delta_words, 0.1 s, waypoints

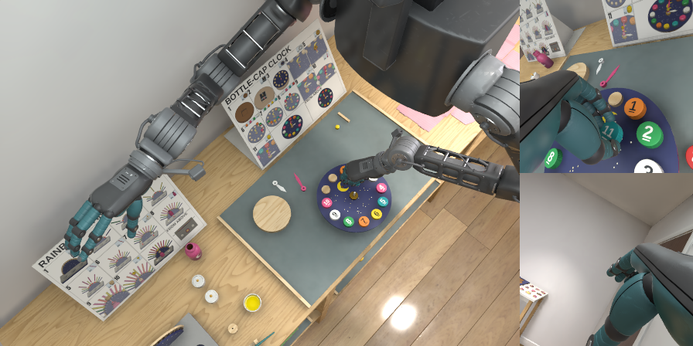R -329 790 233, -40 67 -62, -44 -74 -52, 96, tips 15 -12 123, 21 106 124, 4 106 125, -13 107 122. L 193 1358 584, 0 100 0, 100 0 1, 23, tips 15 -28 124, 23 -66 125, 5 -67 125, -10 -42 56. Base. Camera 1439, -7 91 41, 100 8 0

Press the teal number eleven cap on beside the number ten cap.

R away 1t500500500i500500500r500500500 L left 81 down 5 near 18 ccw 11 close 14t503471489i498516495m500514494r500500500 B500500500
